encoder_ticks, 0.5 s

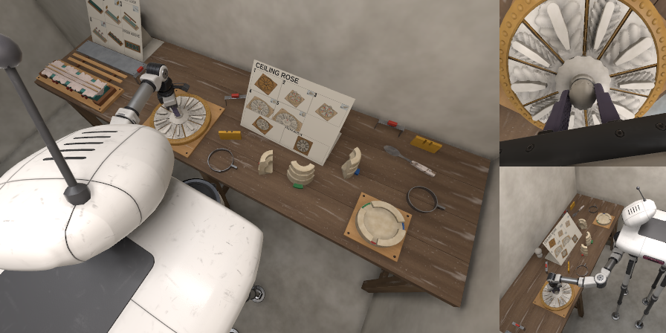R joints -90 91 91 77 89 89 56, 613 482 79, 0 0 -100, -67 -74 0, 35. Torso joints 668. Base. Camera 167 -247 965, 36 29 -89, 50 -86 -7
1019,3078,3089,2919,3065,3058,2683,35,668,0,0,2048

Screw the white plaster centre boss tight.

1020,3079,3091,2919,3061,3056,3407,25,668,0,0,2048
